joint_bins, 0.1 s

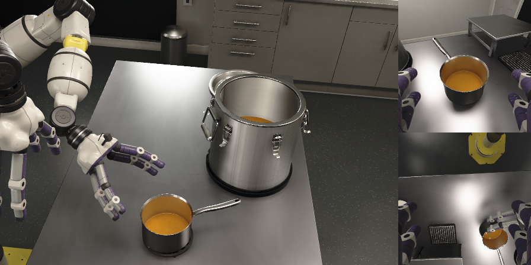R joints 158 35 -128 88 140 -103 -50, 564 -355 459, 0 0 -100, 0 100 0, 202, tips 29 -117 235, 29 116 235, -29 116 235, -29 -116 235. L joints 127 11 -117 111 -131 55 14, 786 -108 194, 81 -31 -50, -36 -93 0, 202, tips 29 117 235, 29 -117 234, -29 -117 234, -29 117 235. Torso joints 552. Camera 1052 -1107 1294, -5 77 -64, 99 11 5

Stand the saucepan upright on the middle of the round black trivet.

128 128 128 128 128 128 128 255 128 128 128 128 128 128 128 128 128 128 128 128 132 129 130 128 139 128 120 255 128 128 128 128 128 128 128 128 128 128 128 128 128
